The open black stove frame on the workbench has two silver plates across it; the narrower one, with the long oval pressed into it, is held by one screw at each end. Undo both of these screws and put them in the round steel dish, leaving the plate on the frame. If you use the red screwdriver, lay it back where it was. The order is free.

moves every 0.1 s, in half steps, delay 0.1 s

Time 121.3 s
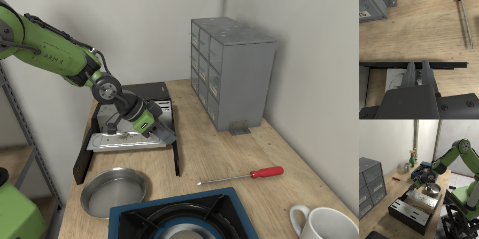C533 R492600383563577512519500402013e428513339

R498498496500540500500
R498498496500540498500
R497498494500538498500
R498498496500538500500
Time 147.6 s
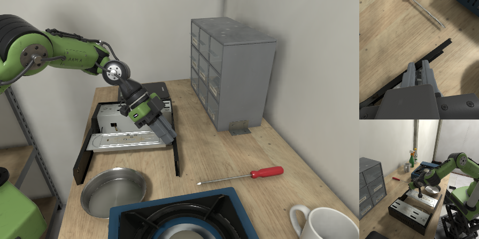C533 R492600382559577475461500408013e425526358

hold
R498496500500500498487
hold
hold
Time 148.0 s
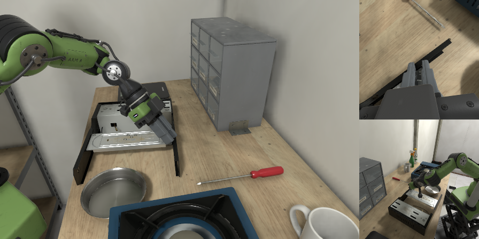C533 R492600382560576475461500408008e424527359

hold
R498498498500496500500
R500498500500484500500
R500498500500470500500e516472460
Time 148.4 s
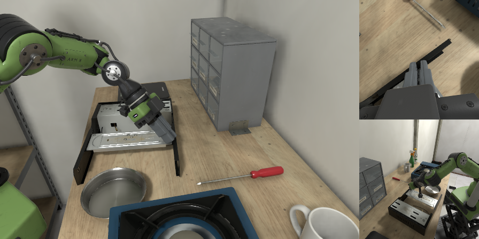C533 R492600382561576478466500406007e425525357

R498498500500462500500
R498498500500460502500
R498498502500462502500
R498498502498462500500
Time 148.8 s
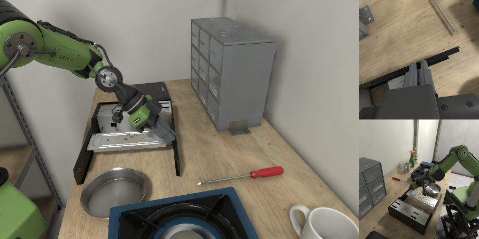C533 R492600383564577497495500400007e428517346

R498498502498462500500
R498498502500462500500
R496498500500462500500
R496498500500462500500
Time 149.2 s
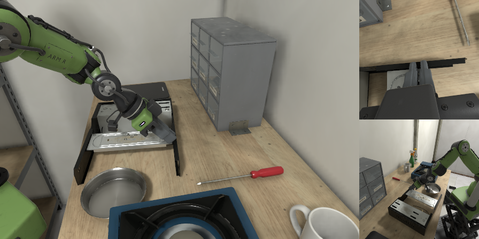C533 R492600383563576516524500403007e429512336

R496498502498462500500
R498498502498462500500
R496498502500462500500
R496496500500464500500
